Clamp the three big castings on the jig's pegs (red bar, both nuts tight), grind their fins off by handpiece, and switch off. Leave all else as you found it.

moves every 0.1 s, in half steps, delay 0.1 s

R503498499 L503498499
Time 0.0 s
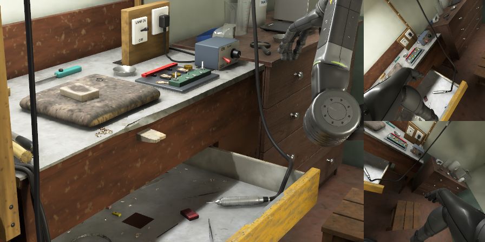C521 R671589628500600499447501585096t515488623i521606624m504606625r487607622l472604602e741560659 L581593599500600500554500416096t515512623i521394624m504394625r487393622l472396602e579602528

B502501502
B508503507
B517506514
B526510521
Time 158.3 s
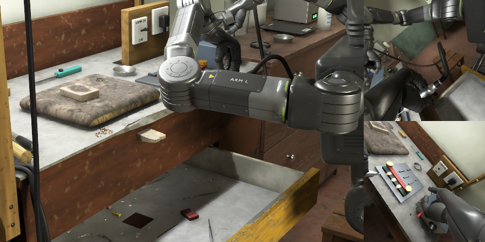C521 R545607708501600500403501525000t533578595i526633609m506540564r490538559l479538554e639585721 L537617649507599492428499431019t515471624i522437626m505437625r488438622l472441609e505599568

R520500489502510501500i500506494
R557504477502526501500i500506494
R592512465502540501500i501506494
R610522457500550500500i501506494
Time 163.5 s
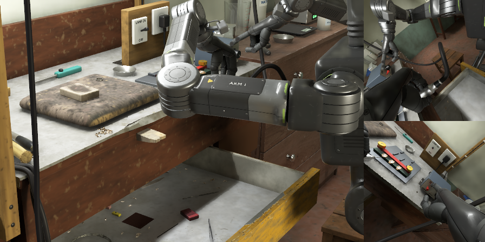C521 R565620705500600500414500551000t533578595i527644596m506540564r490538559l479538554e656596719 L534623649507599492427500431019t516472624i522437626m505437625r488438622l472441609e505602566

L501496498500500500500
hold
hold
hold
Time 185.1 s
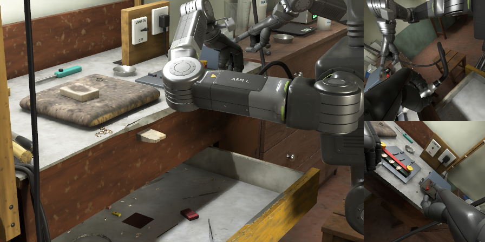C521 R565620705500600500414500551000t533578595i527644596m506540564r490538559l479538554e656596719 L539623656507599492427500431019t515471624i521437626m504437625r488438622l472441609e507601573

hold
hold
hold
hold
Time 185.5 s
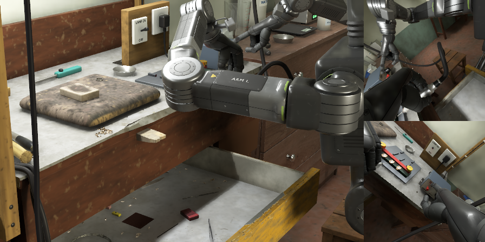C521 R565620705500600500414500551000t533578595i527644596m506540564r490538559l479538554e656596719 L539623656507599492427500431019t515471624i521437626m504437625r488438622l472441609e507601573

hold
hold
Lt500476492m501506498
hold
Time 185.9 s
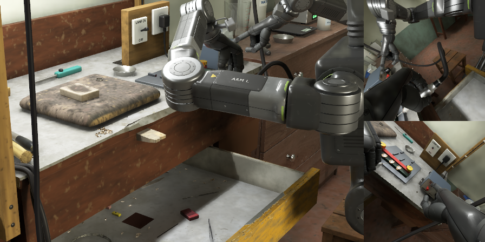C521 R565620705500600500414500551000t533578595i527644596m506540564r490538559l479538554e656596719 L539623656507599492427500431019t515471624i521437626m504437625r488438622l472441609e507601573

hold
hold
hold
hold
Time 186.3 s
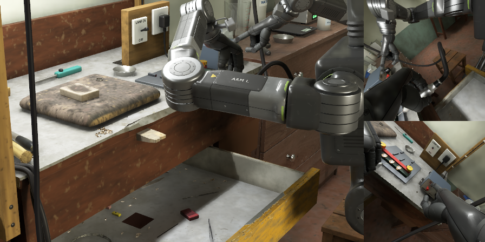C521 R565620705500600500414500551000t533578595i527644596m506540564r490538559l479538554e656596719 L539623656507599492427500431019t515471625i521437626m504437625r488438622l472441609e507601573

hold
hold
hold
hold
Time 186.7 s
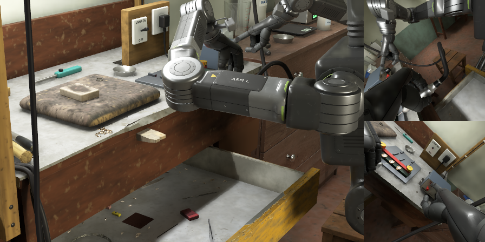C521 R565620705500600500414500551000t533578595i527644596m506540564r490538559l479538554e656596719 L539623656507599492427500431019t515471625i521437626m504437625r488438622l472441609e507601573

hold
hold
hold
hold
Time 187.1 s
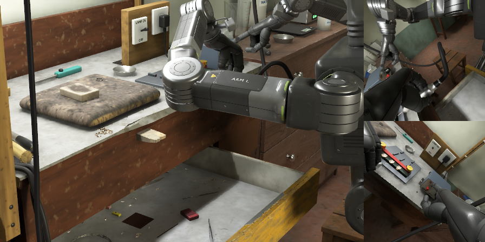C521 R565620705500600500414500551000t533578595i527644596m506540564r490538559l479538554e656596719 L539623656507599492427500431019t515471625i521437626m504437625r488438622l472441609e507601573

hold
hold
hold
hold
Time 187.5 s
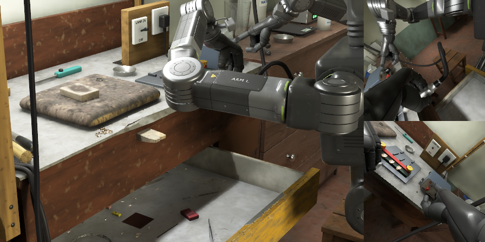C521 R565620705500600500414500551000t533578595i527644596m506540564r490538559l479538554e656596719 L539623656507599492427500431019t515471625i521437626m504437625r488438622l472441609e507601573

hold
L502486497
L506476497
L512476507
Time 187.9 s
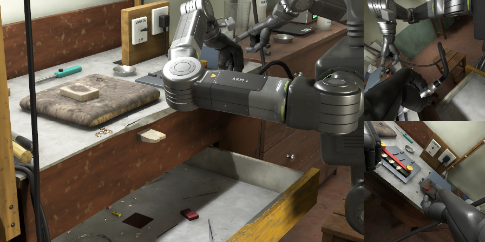C521 R565620705500600500414500551000t533578595i527644596m506540564r490538559l479538554e656596719 L539622656507599492427500431019t515471625i521437626m504437625r488438622l472441609e507601573

L516484521500498500500
L518492529
L519496531
L516498525
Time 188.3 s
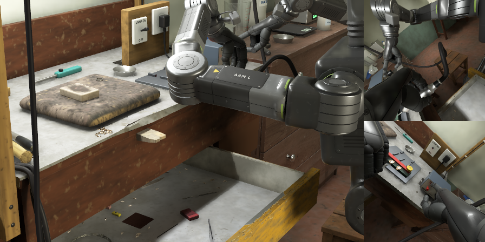C521 R565620705500600500414500551000t533578595i527644596m506540564r490538559l479538554e656596719 L542620660507599492428499431019t515471625i521437626m504437625r488438622l472441609e509598577

L512498519
L508502509
L505504503
L502506497
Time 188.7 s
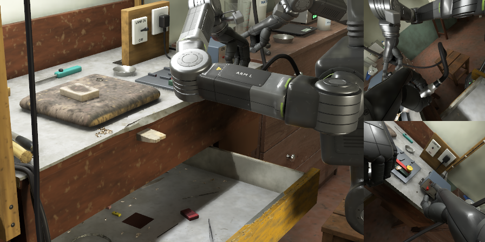C521 R565620705500600500414500551000t533578595i527644596m506540564r490538559l479538554e656596719 L544620664507599492428499431019t515471625i521437626m504437625r488438622l472441609e511598581

L502506497
L500508496
L502508497
L502506497501500498500
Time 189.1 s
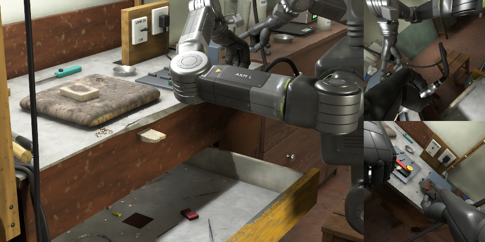C521 R565620705500600500414500551000t533578595i527644596m506540564r490538559l479538554e656596719 L545623664507599492428499431019t515471625i521437626m504437625r488438622l472441609e511600581

L502502497
hold
hold
L502498497
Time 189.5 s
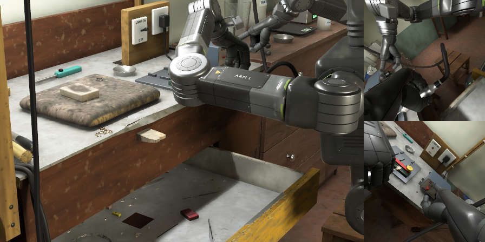C521 R565620705500600500414500551000t533578595i527644596m506540564r490538559l479538554e656596719 L545623664507599492428500431019t515471625i521437626m504437625r488438622l472441609e511600581

hold
hold
L499498497
hold
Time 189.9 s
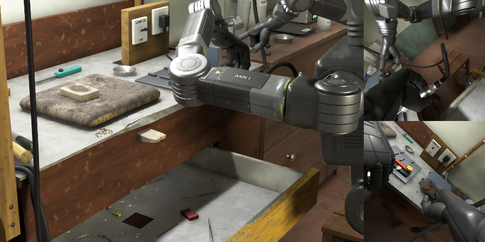C521 R565620705500600500414500551000t533578595i527644596m506540564r490538559l479538554e656596719 L545624664507599492428500431019t515471625i521437626m504437625r488438622l472441609e511601581

hold
hold
L502498497
hold
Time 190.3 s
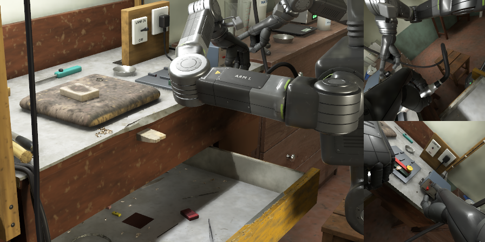C521 R565620705500600500414500551000t533578595i527644596m506540564r490538559l479538554e656596719 L545624664507599492428500431019t515471625i521437626m504437625r488438622l472441609e511601581

hold
L501496498
hold
hold
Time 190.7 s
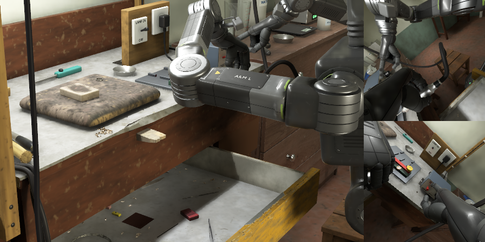C521 R565620705500600500414500551000t533578595i527644596m506540564r490538559l479538554e656596719 L545624664508599492428500431019t515471625i521437626m504437625r488438622l472441609e511601581

hold
hold
hold
hold
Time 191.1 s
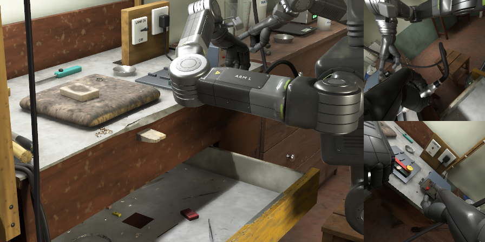C521 R565620705500600500414500551000t533578595i527644596m506540564r490538559l479538554e656596719 L545624664508599492428500431019t515471625i521437626m504437625r488438622l472441609e511601581

hold
hold
hold
hold
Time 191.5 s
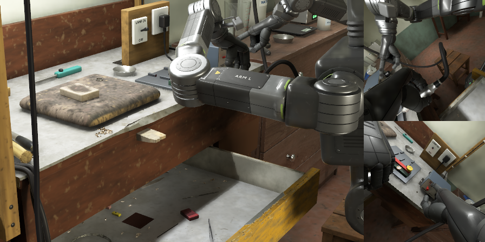C521 R565620705500600500414500551000t533578595i527644596m506540564r490538559l479538554e656596719 L545624664508599492428500431019t515471625i521437626m504437625r488438622l472441609e511601581

hold
hold
hold
hold
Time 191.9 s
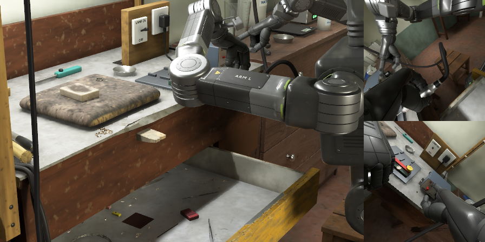C521 R565620705500600500414500551000t533578595i527644596m506540564r490538559l479538554e656596719 L545624664508599492428500431019t515471625i521437626m504437625r488438622l472441609e511601581

hold
hold
hold
hold
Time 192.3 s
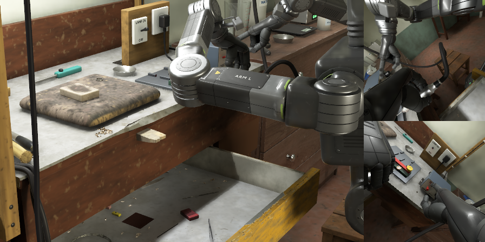C521 R565620705500600500414500551000t533578595i527644596m506540564r490538559l479538554e656596719 L545624664508599492428500431019t515471625i521437626m504437625r488438622l472441609e511601581

hold
hold
hold
hold
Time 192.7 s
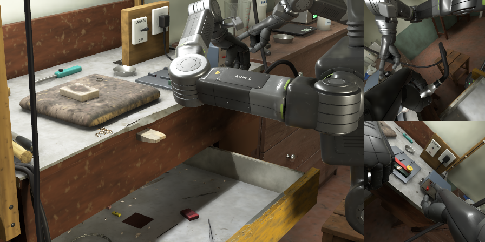C521 R565620705500600500414500551000t533578595i527644596m506540564r490538559l479538554e656596719 L545624664508599492428500431019t515471625i521437626m504437625r488438622l472441609e511601581

hold
hold
hold
hold
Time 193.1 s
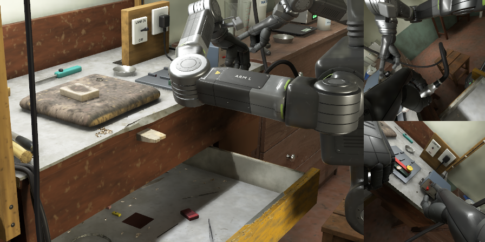C521 R565620705500600500414500551000t533578595i527644596m506540564r490538559l479538554e656596719 L545624664508599492428500431019t515471625i521437626m504437625r488438622l472441609e511601581

hold
R502508497 L507496492
R502518497 L510494487
R502524497 L508488482
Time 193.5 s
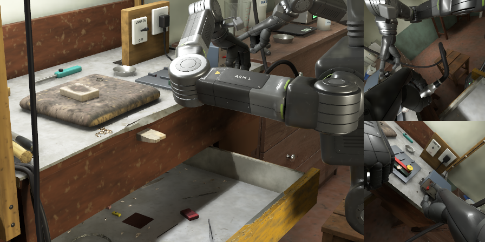C521 R565621705500600500414500551000t533578595i527644596m506540564r490538559l479538554e656596719 L545624663508599492428500431019t515471625i521437626m504437625r488438622l472441609e511601581

R500524496 L505484475t501476491i499514495e492488486
R501524498 L502478471
R502524497 L501476466
R502516497i500498502 L499474465
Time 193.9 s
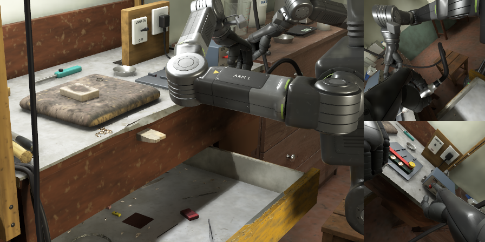C521 R565626705499600500414500551000t533578595i527644596m506540564r490538559l479538554e657597719 L546621659507599492428500431019t515471624i520437626m504437625r488438622l472441609e509599577

Ri500497503 L498474467
Ri500499501 L499482477
hold
Ri500501499
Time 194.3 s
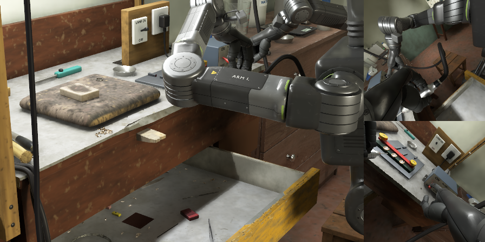C521 R565628705500600500414500551000t533578595i527642598m506540564r490538559l479538554e658598718 L546618654507599492428500431019t515471624i520437626m504437625r488438622l472441609e507598573

hold
hold
hold
hold
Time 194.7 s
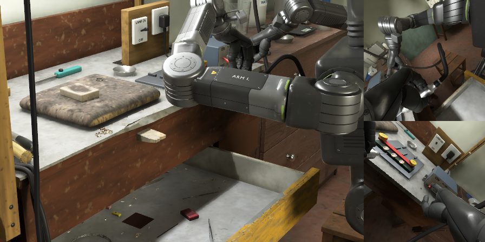C521 R565628705500600500414500551000t533578595i527643597m506540564r490538559l479538554e658598718 L546618654508599492428500431019t515471624i520437626m504437625r488438622l472441609e507598573

hold
R501498498
hold
hold
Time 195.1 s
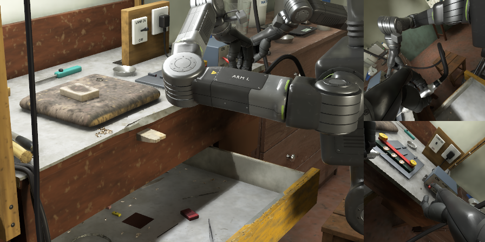C521 R565628705500600500414500551000t533578595i527643597m506540564r490538559l479538554e658598718 L546618654508599492428500431019t515471624i520437626m504437625r488438622l472441609e507598573

hold
hold
hold
hold
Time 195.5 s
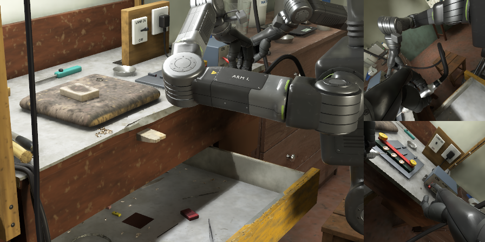C521 R565628705500600500414500551000t533578595i527643597m506540564r490538559l479538554e658598718 L546618654508599492428500431019t515471624i520437626m504437625r488438622l472441609e507598573

hold
hold
R502494497 L501496489499496502500
R503480495 L502498455493478508500
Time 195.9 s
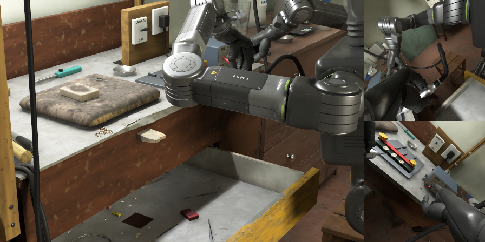C521 R565628705500600500414500551000t533578595i527643597m506540564r490538559l479538554e658598718 L546618653507599492428500430019t515471624i520437626m504437625r488438622l472441609e507598573

R507464492500498500500 L504500417487456515500
R514454487 L504502387481440521500e475448403
R521452484 L506510377480432523500
R527450481 L509528388480432523500
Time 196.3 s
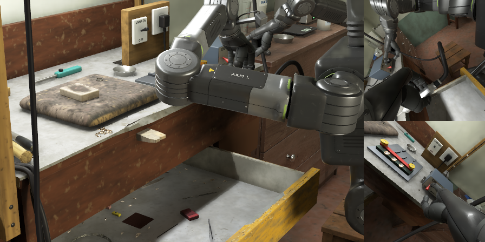C521 R567620703500600500414500550000t533578595i527643597m506540564r490538559l479538554e658597718 L546619634499598482459483411019t515471624i520437626m504437625r488438622l472441609e503590555

R531448478 L512552403482436520500
R532448477 L513582429489450512500
R529454477499500497500 L513606452497468505500
R519470483 L517620475503480499500
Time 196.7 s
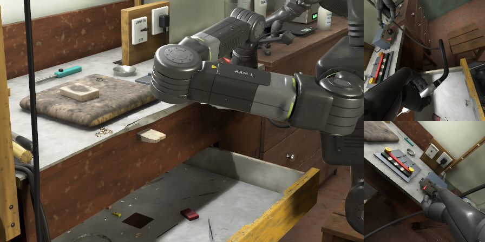C521 R573612700499600500414500551000t533578595i527643597m506540564r490538559l479538554e659596718 L548631619498596473492473404019t515471624i520437626m504437625r488438622l472441609e502587546

R507486492 L517624487505484499500e495566497
L518626492504484500500
L517626494506484501500
L515614495508488502500
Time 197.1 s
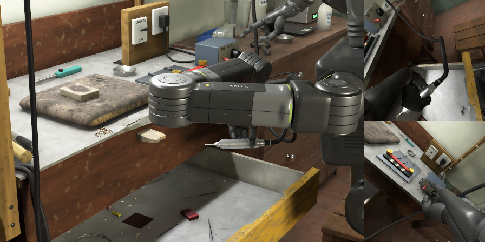C521 R574609698501600500414501550000t533578595i527643597m506540564r490538559l479538554e658595718 L552657617501597475504475403019t515471624i520437626m504437625r488438622l472441609e500600545

L511604493511494504500
L506594494514498508500
L503588495516500509500
L502572497515500506500e515556478
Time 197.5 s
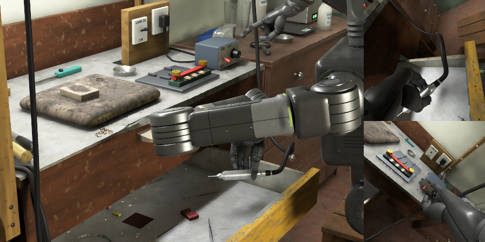C521 R574609698501600500414501550000t533578595i527643597m506540564r490538559l479538554e658595718 L554678617499598483508483402019t515471624i520437626m504437625r488438622l472441609e502617543

L500554496511500504500
L499540497510500503500
L500538496511500501500t500477492i500515495m500507497
L500536496511502501500
